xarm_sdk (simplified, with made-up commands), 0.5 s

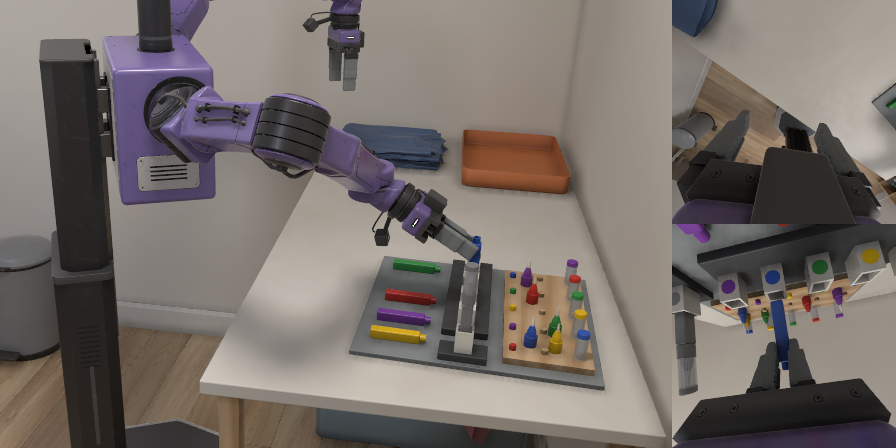R 533 -388 943, 75 -43 -50, 50 87 0, 17. L 501 241 1102, 0 0 -100, 0 -100 0, 94. Base. Camera -106 -1523 1506, 30 87 -38, 95 -31 4
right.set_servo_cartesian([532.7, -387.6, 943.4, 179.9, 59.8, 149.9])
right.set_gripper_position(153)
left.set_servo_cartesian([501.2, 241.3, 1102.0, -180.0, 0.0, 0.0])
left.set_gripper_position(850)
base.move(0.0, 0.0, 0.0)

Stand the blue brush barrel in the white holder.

right.set_servo_cartesian([531.6, -385.2, 905.4, 179.9, 59.8, 149.9])
right.set_gripper_position(0)
base.move(-0.2, 0.0, 0.0)
